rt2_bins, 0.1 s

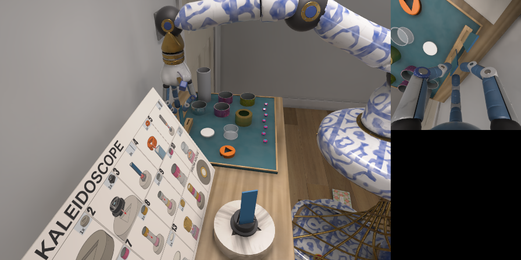R 603 307 951, 0 0 -100, 92 38 0, 20, tips 0 -18 147, 16 9 146, -16 9 147. Base. Camera 158 806 1364, 49 -63 -61, -81 -58 -5

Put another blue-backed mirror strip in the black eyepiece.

0 128 128 128 128 128 128 220 128 128 128 128 128 128 128 128 128 128 128 128
